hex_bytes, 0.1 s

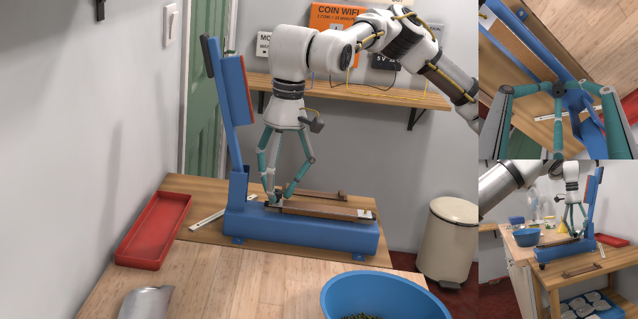R 110 450 911, 0 100 0, -99 0 -15, 29, tips 0 -20 200, 18 11 200, -18 10 200. Camera 545, 3 39 92, 100 -8 0

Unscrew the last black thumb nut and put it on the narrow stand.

7FD8057FF8037E9AB3D67800800800800800800800800800
